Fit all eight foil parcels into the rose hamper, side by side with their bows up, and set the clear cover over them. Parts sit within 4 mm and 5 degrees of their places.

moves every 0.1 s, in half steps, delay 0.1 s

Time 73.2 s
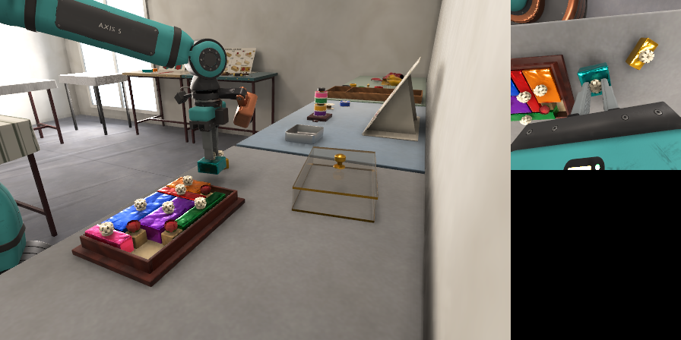C522 R470565438501600499531501595020

R478422415495506497500
R475438397495506497500
R472456383495506497500
R471470377493506498500
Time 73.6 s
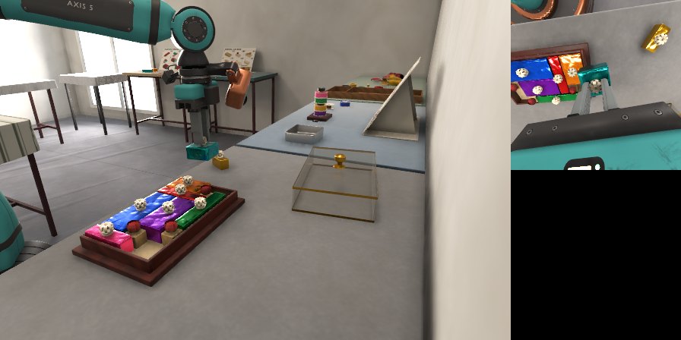C522 R466552422502600497535502594020

R470484375494506500500
R470492375494506500500
R471498373493506498500
R471500373493506498500
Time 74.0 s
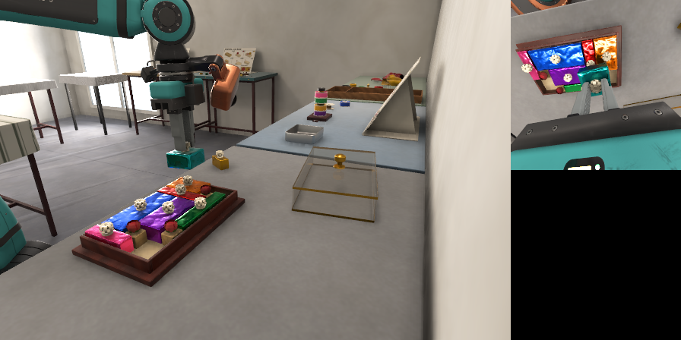C522 R461549397503600494539504592020

R472500375493506498500
R471502379493506498500
R474506387493506498500
R475508397491506499500
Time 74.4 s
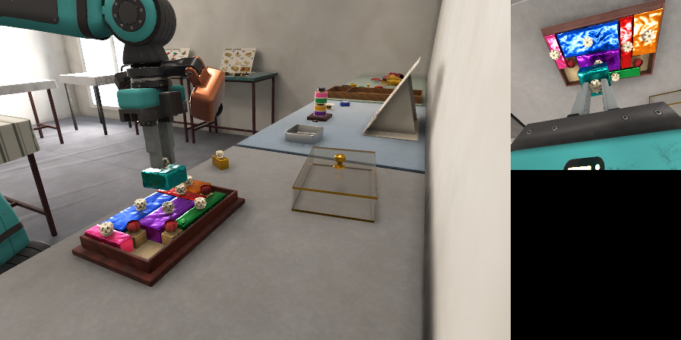C522 R457549377504600492542506591020

R479512412
R482514428493504498500
R490524453
R494530475
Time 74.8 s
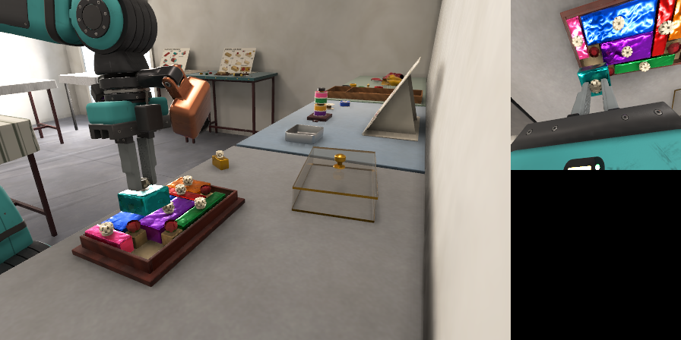C522 R453552360505599488545509589020

R497530490498500501500
R497520497
R498510501
hold
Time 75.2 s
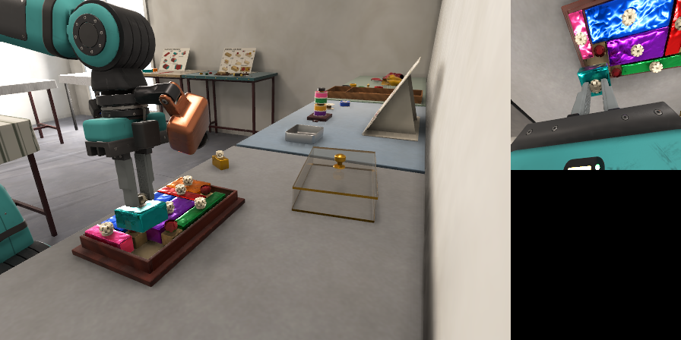C522 R453556359504599487545509589020

hold
R498498501
hold
R498500501
R498512501
R498526501
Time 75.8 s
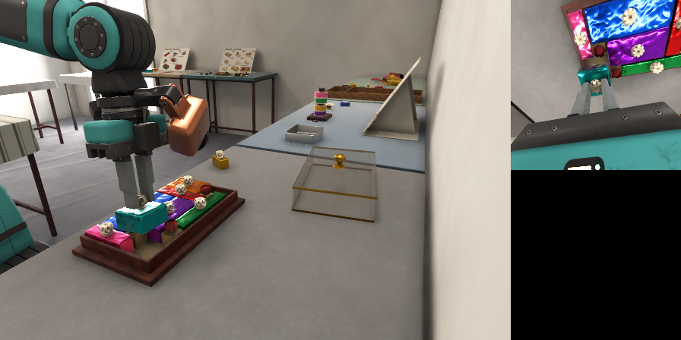C522 R453557359504599487545509589020

R498536501
R500536500
R498530501
R499520502
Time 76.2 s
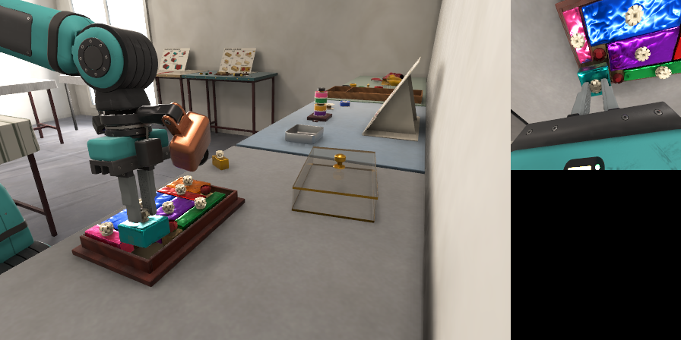C522 R453564359504599487545509589020

R496510507
R495504512
R494506508502500499500
R499512502505500503500
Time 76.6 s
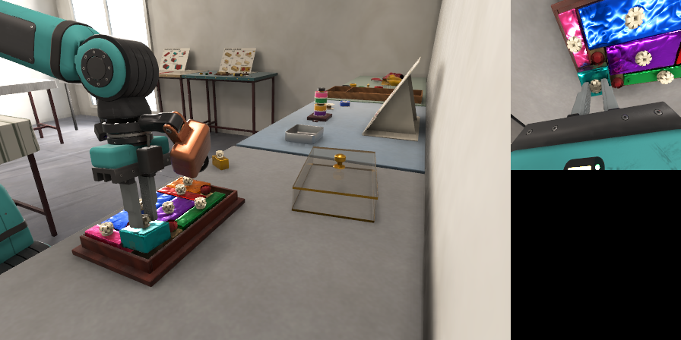C522 R453566360504599487545509589020

R500522494514500504500
R501526491519500507500
R501522491519500507500
R500516494512500505500
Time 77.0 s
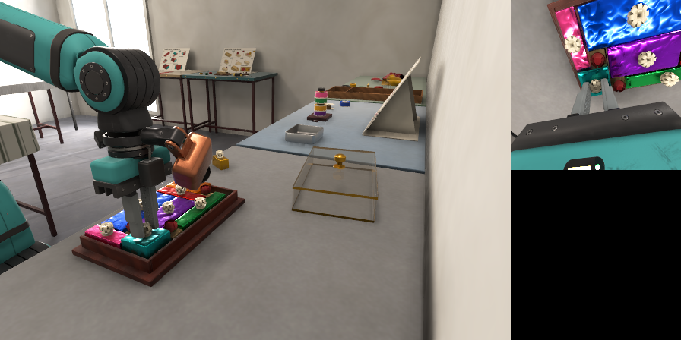C522 R453570359502600496545503589020

R499508498507500502500
hold
hold
hold
R498500501500500500518
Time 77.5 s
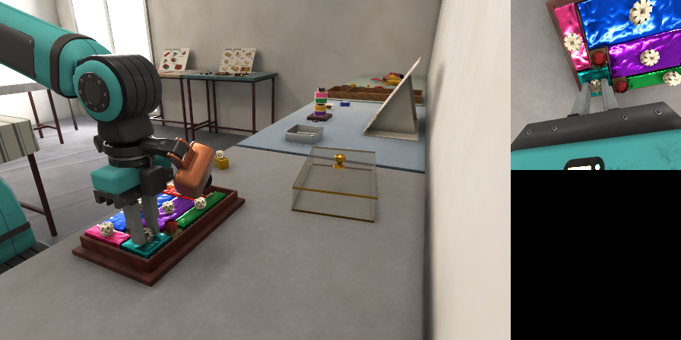C522 R453572358500600500545500589020

hold
hold
hold
R498492501
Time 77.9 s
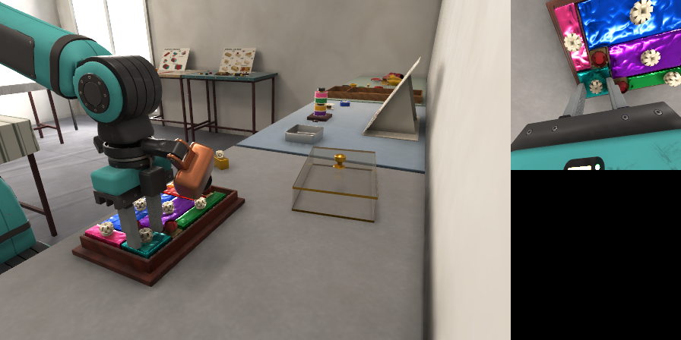C522 R453572358500600500545500589038

R498482501
R499466504
R500450508
R503446524500496500500
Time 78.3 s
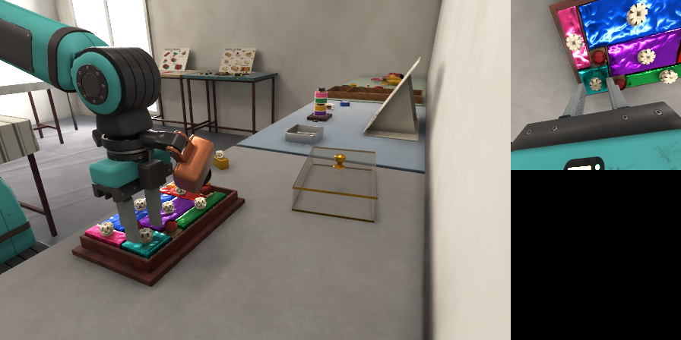C522 R453568359500600500545500589038

R508456548500490500500
R513472576500480500500
R517482602500472500500
R519490618500466500500
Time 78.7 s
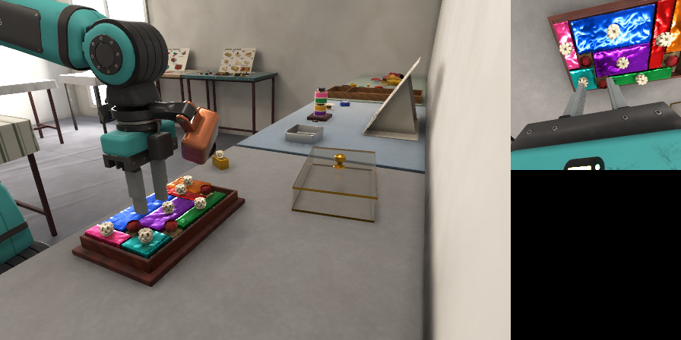C522 R455561371500600499535500594038

R522494627500464500500
R523498629502464499500
R523500629502464499500
R520500628502464499500
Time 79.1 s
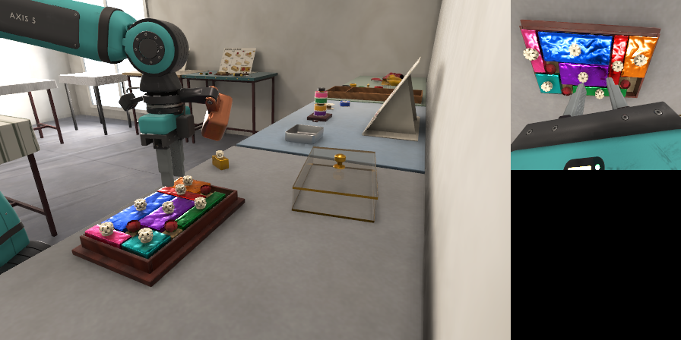C522 R460560394500600499513501599038

R520500628502464501500
R523498629502464501500
R523498629504464499500
R523500629504464499500
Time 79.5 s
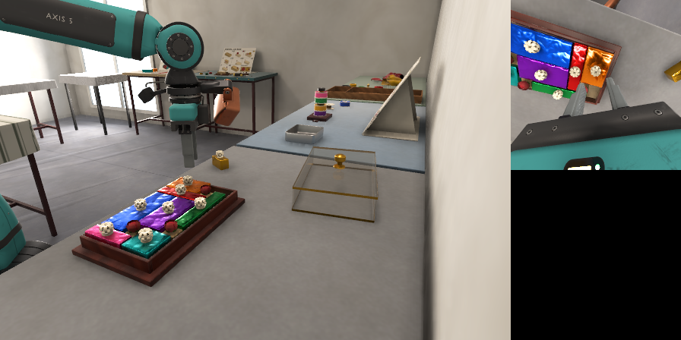C522 R464560417500600499490501599038

R520500628502464499500
R522502627502462501500
R522502625502462501500
R520504619502464501500
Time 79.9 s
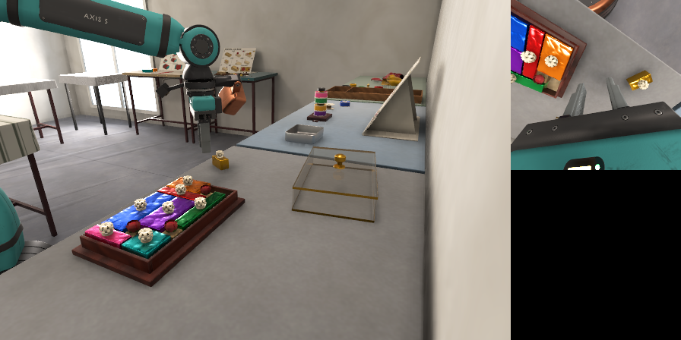C522 R468560440500600499467501594038

R519506611502464499500
R517508597502468499500
R515512581502472499500
R510520560502482499500
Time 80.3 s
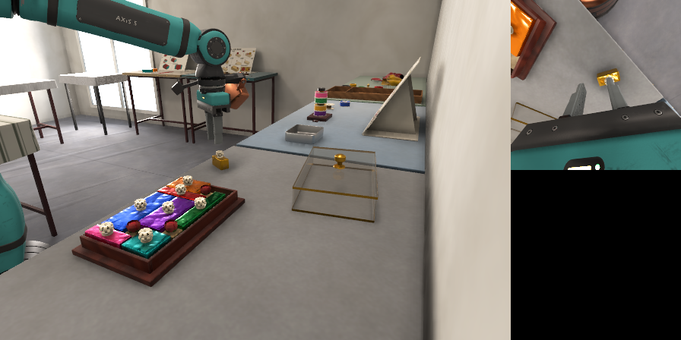C522 R471562459500600499448501585038

R505528536502490499500
R501530516
R499524504
R498514501
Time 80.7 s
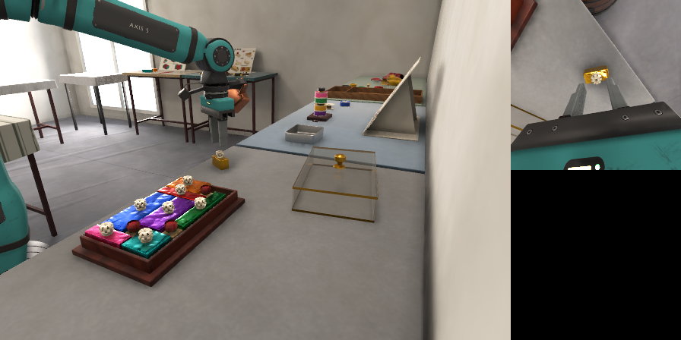C522 R472567464500600499444501583038

hold
hold
hold
R498512501
R498526501
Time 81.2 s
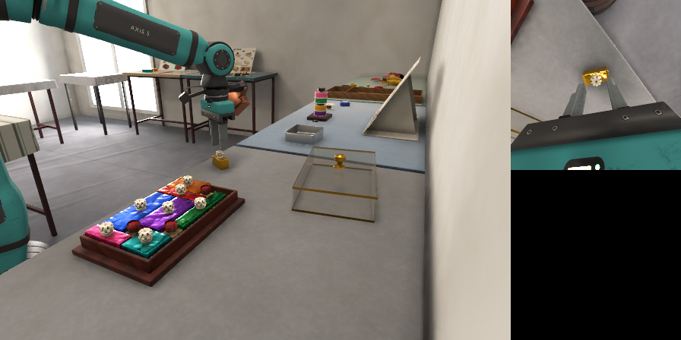C522 R472568464500600500444500583038

R498534501
R498528501
R498516501
hold
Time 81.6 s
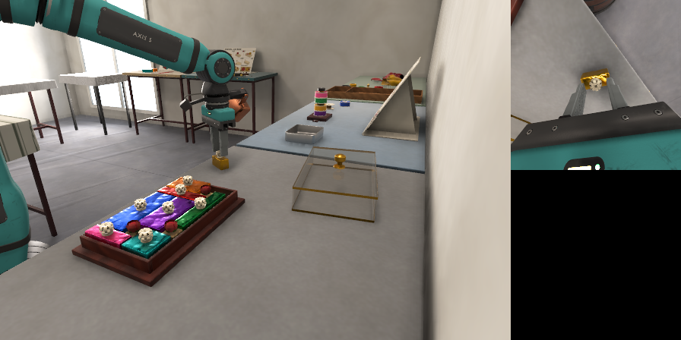C522 R472574464500600500444500583038

R498498499
hold
hold
R498498501500500500462
hold
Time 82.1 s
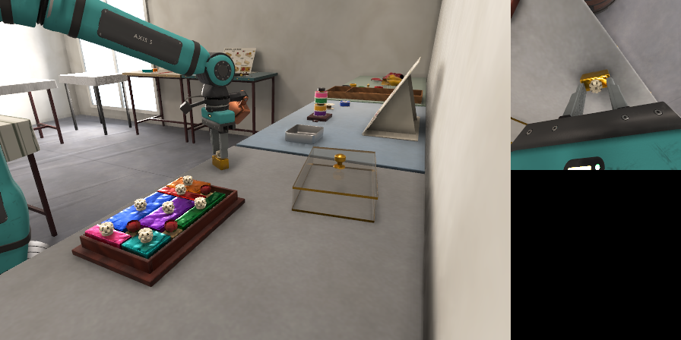C522 R472575464500600500444500583033

hold
R498498499
R498496499
R498486499
R498472499
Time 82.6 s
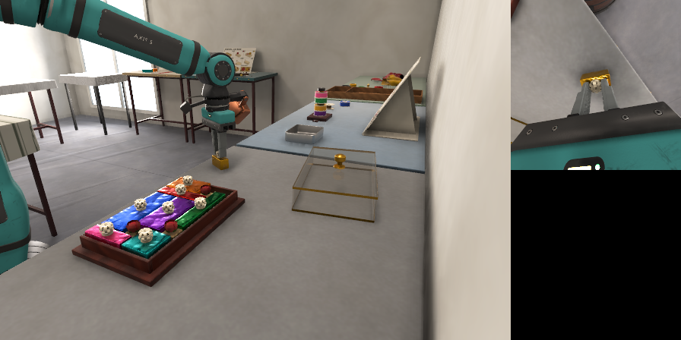C522 R472574464500600500444500583021

R498446494502494499500
R500424485502488499500
R501410468501482498500
R503410449501478498500
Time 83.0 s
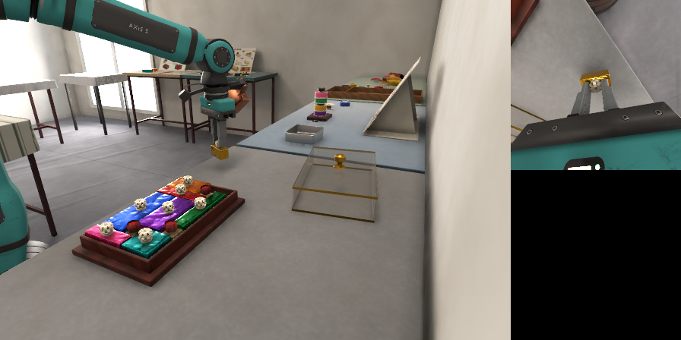C522 R472564463501600501440500580021

R503422422501474498500
R507440400501474498500
R508462383501474498500
R510480376499474498500
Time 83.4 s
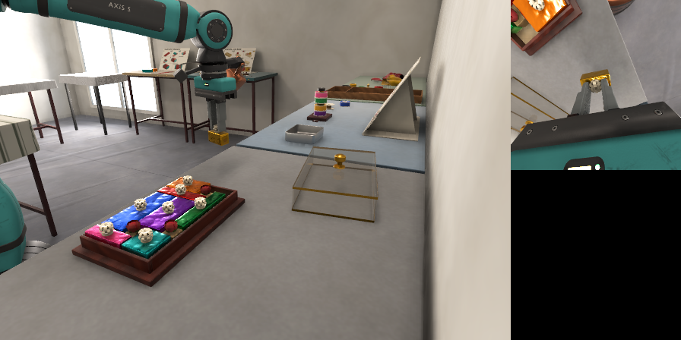C522 R474551448502600503428499570021

R509492372499474498500
R507500374499474498500
R505504381499474498500
R507508393499474498500
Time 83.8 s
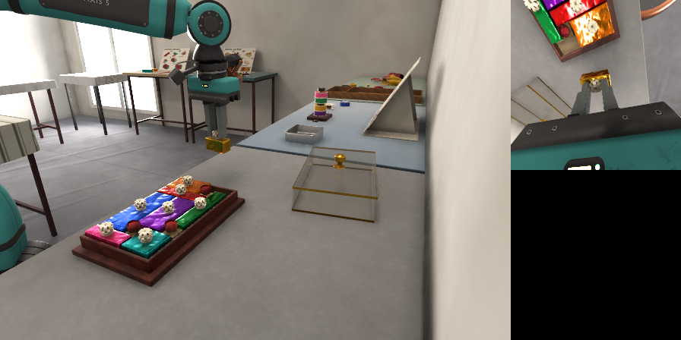C522 R476550425502600504418499557021

R505510408499478498500
R504516425499484498500
R503524449499490498500
R502532472
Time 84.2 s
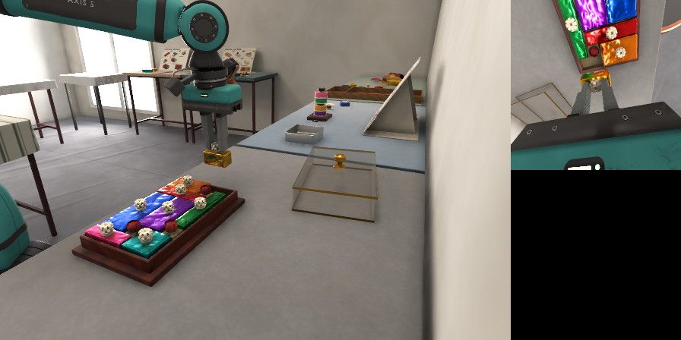C522 R477552409503600506411500545020

R500530487
R497522497
hold
R498502501
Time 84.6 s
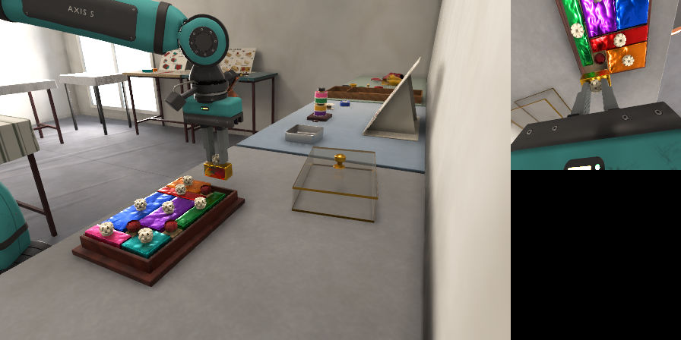C522 R477558406503600505410500544020

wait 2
R498510501
R499520502
R499528502
R498528501
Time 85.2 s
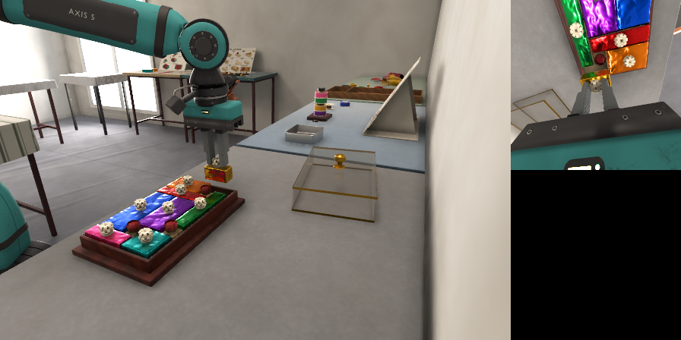C522 R478560406503600505410500544020

R498524499
R498518499
R496510501
R493504504
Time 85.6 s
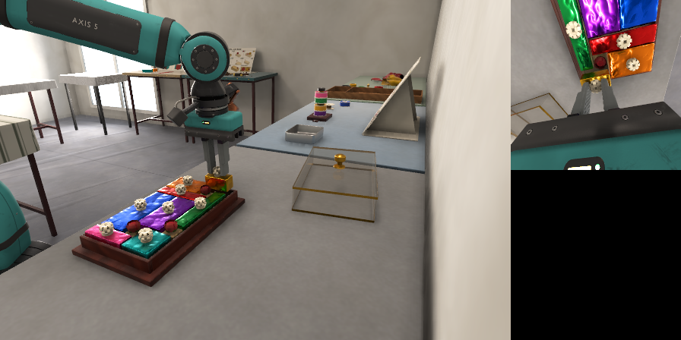C522 R478565406503600505410500544020

R493502504
R494502502
R496502495
R496502493
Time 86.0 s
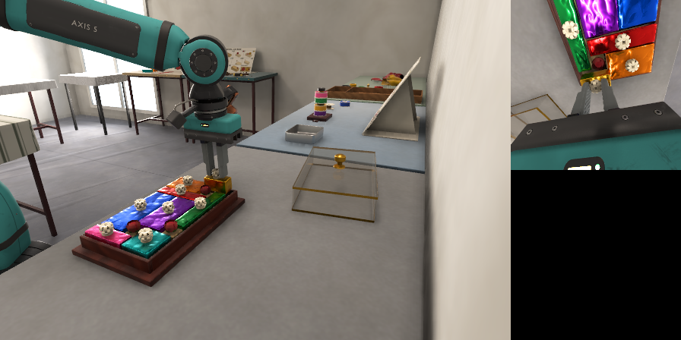C522 R477566407503600505410501544020

R496506495
R498512499498500501500
R501518502495500504500
R504522505491500505500
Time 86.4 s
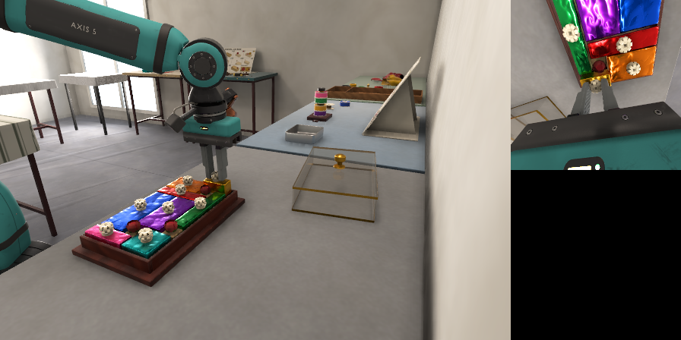C522 R476567406503600505410500544020

R504522505
R501516504494500502500
R498508501
hold
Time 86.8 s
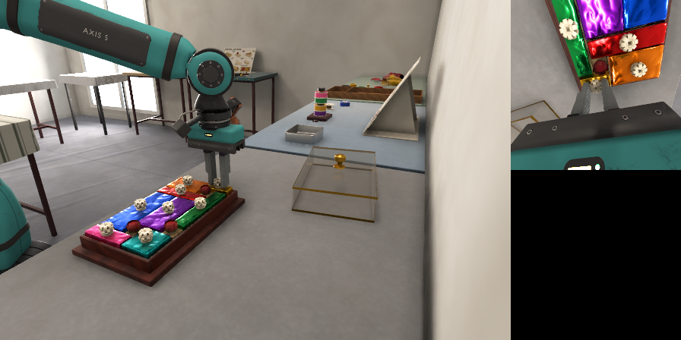C522 R477571407501600500410500544020

hold
R498498499501500502518
hold
hold
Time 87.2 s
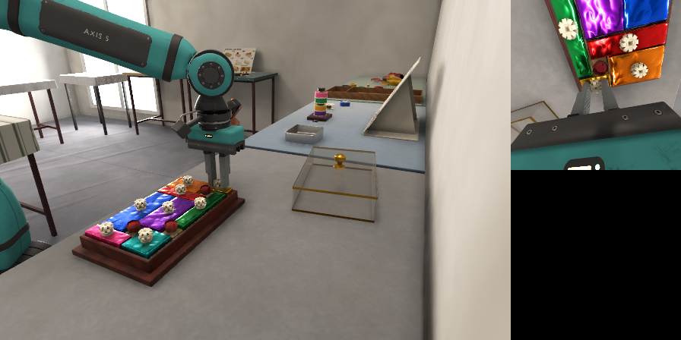C522 R477572407500600500410500544020

R498500501
hold
hold
R498496501
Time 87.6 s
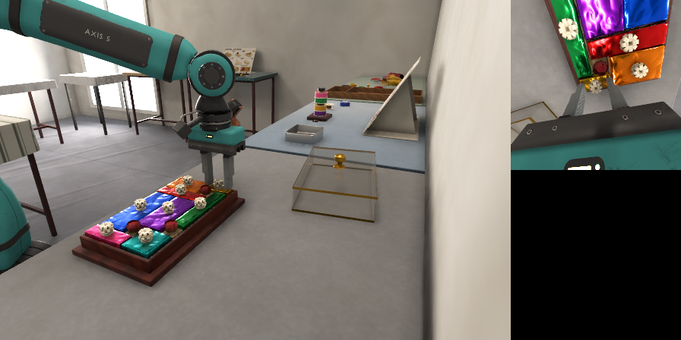C522 R477572407500600500410500544038

R498486501
R498472501
R502448501
R511428503
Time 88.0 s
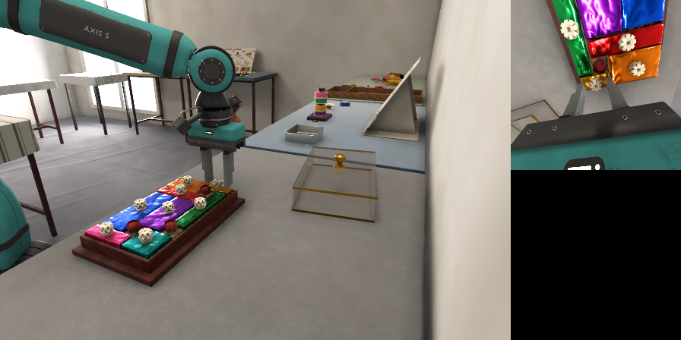C522 R477569407500600500410500544038

R532420509499498498500
R555422515500496500500
R584438522500494500500
R605452528500494500500
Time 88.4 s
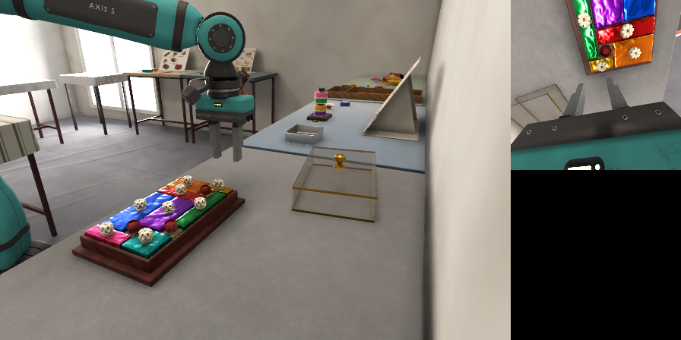C522 R484555409500600500410500543038

R619470533500494500500
R623482533500494500500
R625492531500494500500
R623496531499494498500
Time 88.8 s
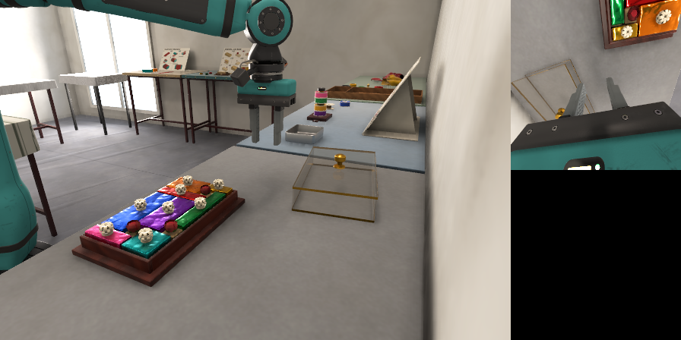C522 R509550415499600500408500539038

R621498532499492498500
R619500533499492498500
R614504530500492500500
R602508525502494499500
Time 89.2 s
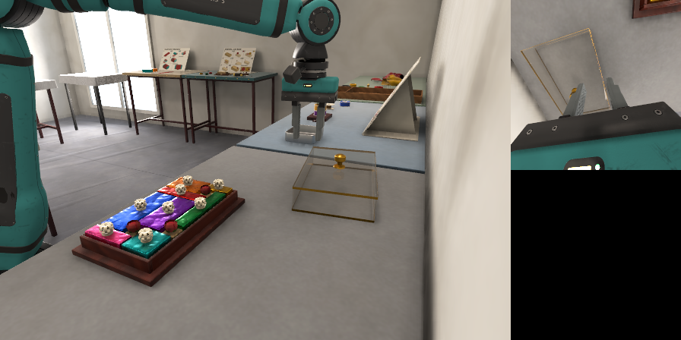C522 R529550421500600499406500535038

R586510522501494498500
R568512517
R545520511
R525530507
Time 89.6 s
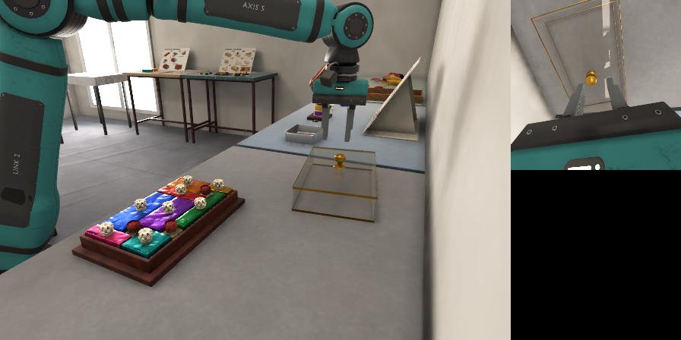C522 R545552425500600500405500532038

R509528501
R500520500
hold
hold
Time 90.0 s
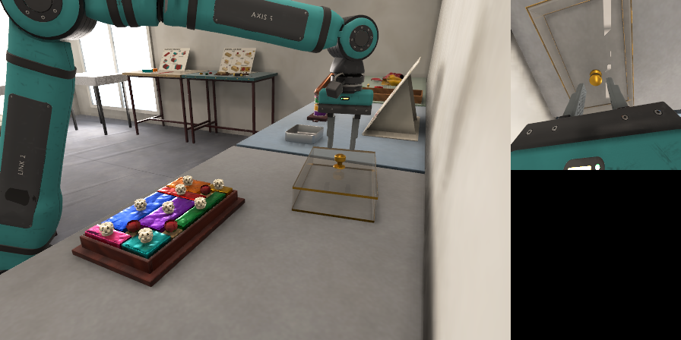C522 R547558426500600500405500532038

hold
R498510501
R499524502
R498534501
R498534501
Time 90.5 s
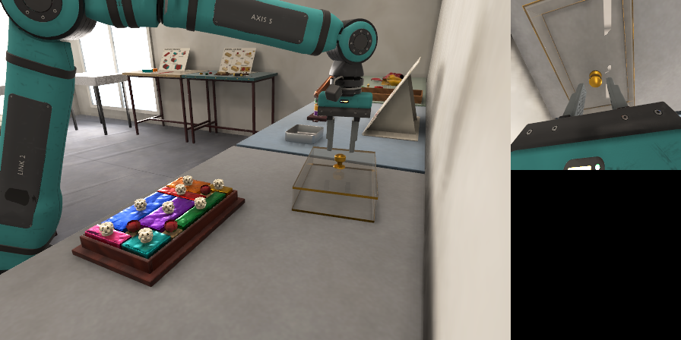C522 R547560426500600500405500532038

R498526499
R498516501
R496508499
hold
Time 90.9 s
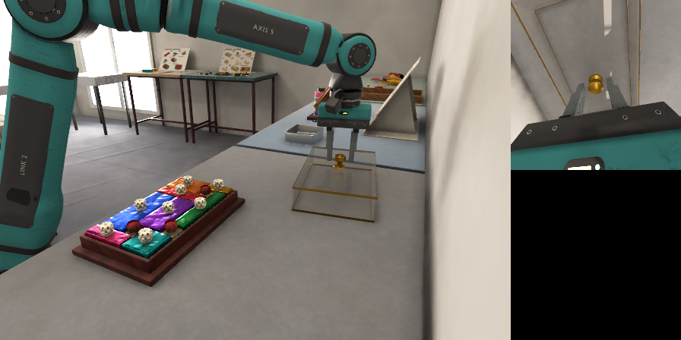C522 R547566426500600500405500532038

R498498499
hold
hold
R498496499500500500462
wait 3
